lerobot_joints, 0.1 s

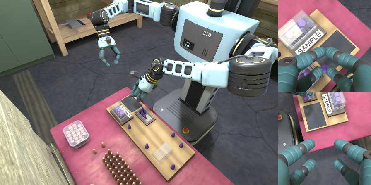R joints 94 82 -89 112 114 -73 43, 443 -268 204, 13 49 -87, 97 -26 0, 28, tips 19 -22 131, 19 22 131, -19 22 131, -19 -23 131. L joints 107 16 -115 112 69 -47 152, 439 -71 118, 36 -35 -86, -70 -71 0, 0, tips 19 7 130, 19 -6 130, -19 -10 131, -19 10 131. Torso joints 437. Base. Camera 760 349 710, -43 -52 -73, -78 63 0
{"right_j1.pos": 94.1, "right_j2.pos": 81.7, "right_j3.pos": -88.9, "right_j4.pos": 112.2, "right_j5.pos": 114.0, "right_j6.pos": -73.2, "right_j7.pos": 43.0, "right_grip.pos": 25, "right_thumb_x.pos": 18.6, "right_thumb_y.pos": -22.0, "right_thumb_z.pos": 131.3, "right_index_x.pos": 18.6, "right_index_y.pos": 22.3, "right_index_z.pos": 131.3, "right_middle_x.pos": -18.6, "right_middle_y.pos": 22.3, "right_middle_z.pos": 131.3, "right_ring_x.pos": -18.6, "right_ring_y.pos": -22.6, "right_ring_z.pos": 131.3, "left_j1.pos": 106.7, "left_j2.pos": 16.1, "left_j3.pos": -115.1, "left_j4.pos": 111.9, "left_j5.pos": 68.7, "left_j6.pos": -47.4, "left_j7.pos": 152.5, "left_grip.pos": 0, "left_thumb_x.pos": 18.6, "left_thumb_y.pos": 7.3, "left_thumb_z.pos": 130.3, "left_index_x.pos": 18.6, "left_index_y.pos": -6.0, "left_index_z.pos": 130.2, "left_middle_x.pos": -18.6, "left_middle_y.pos": -10.0, "left_middle_z.pos": 130.9, "left_ring_x.pos": -18.6, "left_ring_y.pos": 10.1, "left_ring_z.pos": 130.7, "t1.pos": 437.0, "forward.pos": 0.0, "left.pos": 0.0, "turn_left.pos": 0.0}

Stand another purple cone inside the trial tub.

{"right_j1.pos": 94.2, "right_j2.pos": 81.7, "right_j3.pos": -88.9, "right_j4.pos": 112.2, "right_j5.pos": 114.0, "right_j6.pos": -73.4, "right_j7.pos": 43.1, "right_grip.pos": 25, "right_thumb_x.pos": 18.6, "right_thumb_y.pos": -22.2, "right_thumb_z.pos": 131.3, "right_index_x.pos": 18.6, "right_index_y.pos": 22.2, "right_index_z.pos": 131.4, "right_middle_x.pos": -18.6, "right_middle_y.pos": 22.2, "right_middle_z.pos": 131.4, "right_ring_x.pos": -18.6, "right_ring_y.pos": -22.5, "right_ring_z.pos": 131.4, "left_j1.pos": 108.7, "left_j2.pos": 27.3, "left_j3.pos": -118.8, "left_j4.pos": 119.3, "left_j5.pos": 67.5, "left_j6.pos": -45.3, "left_j7.pos": 148.4, "left_grip.pos": 0, "left_thumb_x.pos": 18.6, "left_thumb_y.pos": 5.7, "left_thumb_z.pos": 129.6, "left_index_x.pos": 18.6, "left_index_y.pos": -3.0, "left_index_z.pos": 128.8, "left_middle_x.pos": -18.6, "left_middle_y.pos": -5.2, "left_middle_z.pos": 128.9, "left_ring_x.pos": -18.6, "left_ring_y.pos": 5.4, "left_ring_z.pos": 128.8, "t1.pos": 436.3, "forward.pos": -0.1, "left.pos": -0.1, "turn_left.pos": 0.0}
